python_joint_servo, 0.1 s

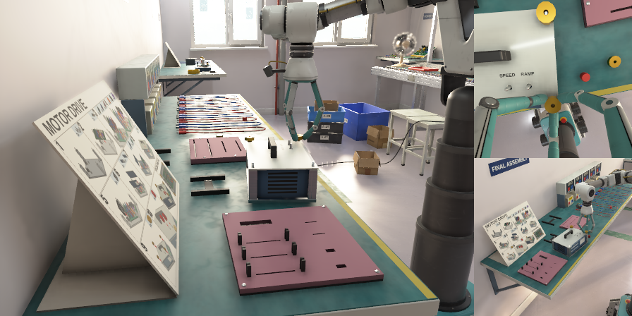R joints 70 42 -78 107 -105 92 23, 447 -108 98, 0 0 -100, -77 -64 0, 19, tips 0 -16 198, 14 6 198, -14 9 199. Torso joints 419. Base. Camera 876 765 361, -27 -91 -32, -96 29 -1
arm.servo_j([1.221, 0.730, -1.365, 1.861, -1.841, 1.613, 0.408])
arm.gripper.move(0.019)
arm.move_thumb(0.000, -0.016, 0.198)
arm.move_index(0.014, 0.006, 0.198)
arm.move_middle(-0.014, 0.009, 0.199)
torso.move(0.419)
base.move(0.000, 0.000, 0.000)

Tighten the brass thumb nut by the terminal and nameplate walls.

arm.servo_j([1.178, 0.722, -1.307, 1.867, -1.872, 1.650, 1.041])
arm.gripper.move(0.004)
arm.move_thumb(0.000, -0.001, 0.193)
arm.move_index(-0.011, -0.002, 0.189)
arm.move_middle(0.007, -0.007, 0.190)
